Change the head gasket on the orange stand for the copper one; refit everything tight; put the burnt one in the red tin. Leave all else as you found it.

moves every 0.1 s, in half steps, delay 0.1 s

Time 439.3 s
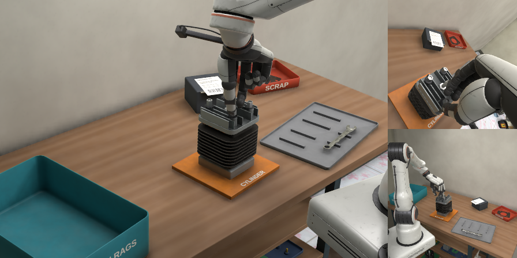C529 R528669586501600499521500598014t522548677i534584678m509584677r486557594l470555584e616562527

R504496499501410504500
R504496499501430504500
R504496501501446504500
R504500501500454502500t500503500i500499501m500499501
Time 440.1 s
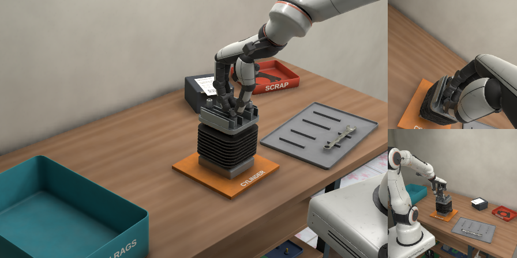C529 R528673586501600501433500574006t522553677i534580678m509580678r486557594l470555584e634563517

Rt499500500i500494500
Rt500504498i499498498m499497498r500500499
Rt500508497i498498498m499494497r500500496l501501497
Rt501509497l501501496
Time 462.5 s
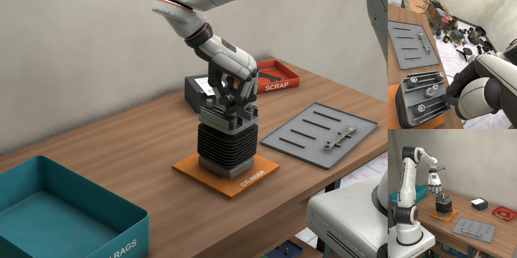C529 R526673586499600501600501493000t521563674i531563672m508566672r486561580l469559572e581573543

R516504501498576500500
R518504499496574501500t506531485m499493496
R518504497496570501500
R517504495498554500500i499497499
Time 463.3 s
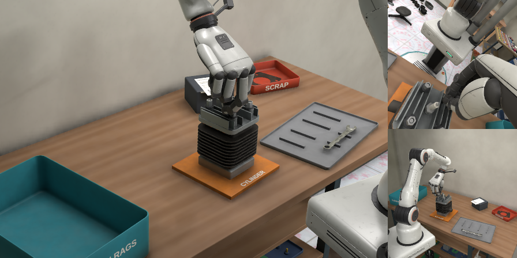C529 R526674588499600501566501425000t519562674i531562672m508567673r486561580l469559572e581575552

hold
Rt506529487i499499499m500494497
Rt504515494i500505502m500502501r500499502l501500503
Rt503497500i503514504m501512504r500497509l502496506
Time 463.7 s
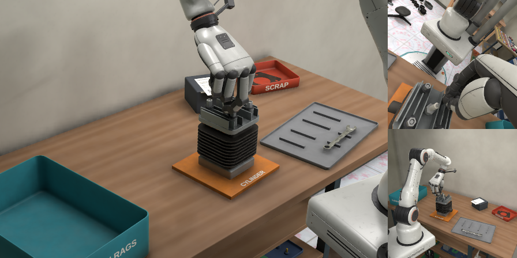C529 R526673588499600501565501424000t519562675i531563673m508567673r486561580l469559572e582575552

Rt502489502i503516505m501516505r500497513l501497511
Ri503517505r500498510
Ri504518506r500499506l500500505
Rt503489503m501515507l500500502
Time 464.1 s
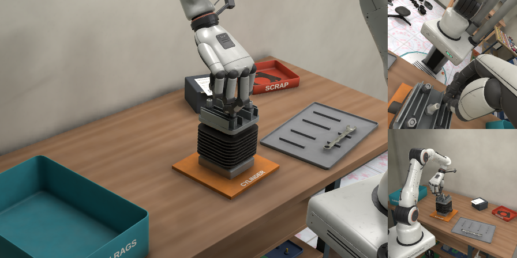C529 R527673588500600501565501424000t517560674i531565671m508569672r486558592l470556583e582575552

Rt505490502i504519507m501517508
Ri504520507m501519508
Ri504522508m502521509
R509510490i504524508m502522509
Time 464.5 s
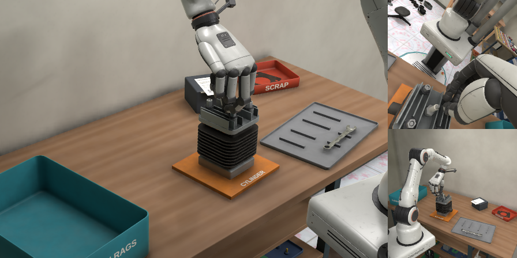C529 R527672588500600501565501424000t522550676i532568672m508572672r486557594l469556584e582575552

R509508490i503526508m503523509
R510500488i503528508m503524510
R512488488498496498500t499501500i502528507m504523509
R514472486498490498500i501528507m504522508
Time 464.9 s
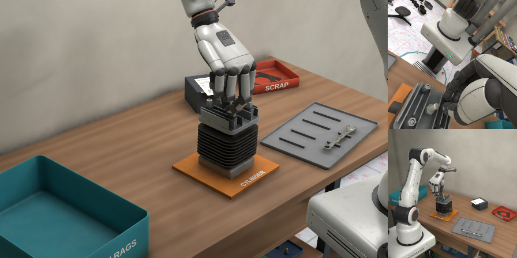C529 R527671588500600501565501424010t522550676i534578676m509584678r486557594l469556584e582575552

R511454494498484500500i499503501m500499500
R516444499498480500500t500494501i499493498m498493496
R524440500500474500500t500488500i500496496m497497495
R536438496500470500500t500486500i500503497m499504496
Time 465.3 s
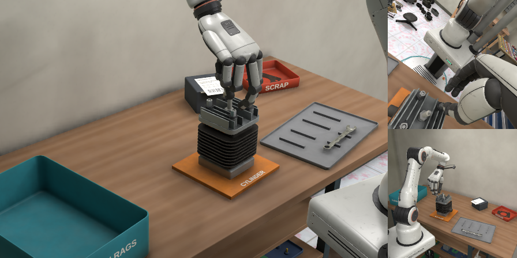C529 R530662586500600500575500433023t521548677i534593680m510592680r486557594l469556584e586572548

R542442495500470498500i500505499
R542448495500470498500
R538456496500474498500
R530468497500482498500
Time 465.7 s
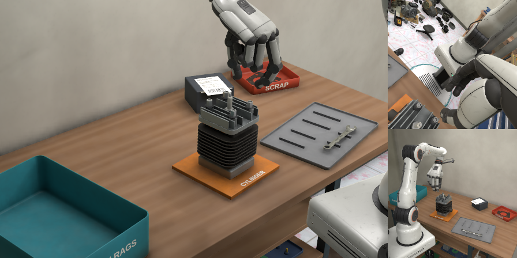C529 R537651586499600500586501449040t521536676i534597678m509597678r486557594l469556584e592568543

R522478498500488498500
R514488498500492498500
hold
hold
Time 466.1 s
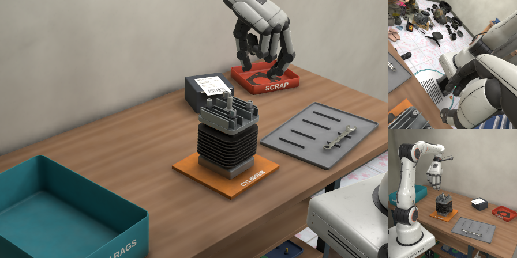C529 R542646585499600500591500458040t521536676i534597678m509598678r486557594l469556584e596566540

hold
hold
hold
hold
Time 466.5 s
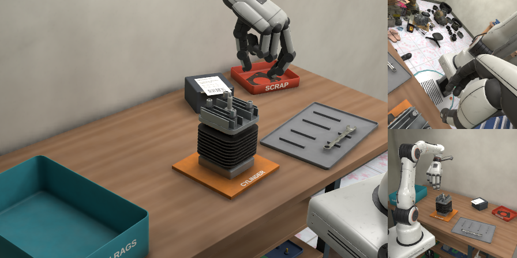C529 R542646585500600500591500459040t521536676i534597678m509598678r486557594l469556584e596567540

hold
hold
hold
hold
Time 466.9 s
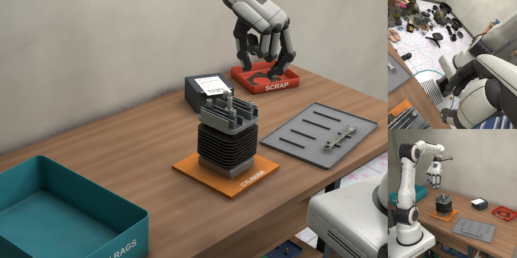C529 R542646585500600500591500459040t521536676i534597678m509598678r486557594l469556584e596567541

hold
hold
hold
hold
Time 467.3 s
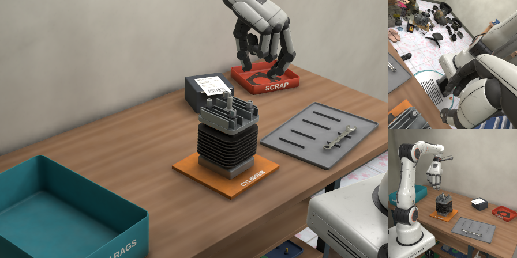C529 R542646585500600500591500459040t521536676i534597678m509598678r486557594l469556584e596567540

done
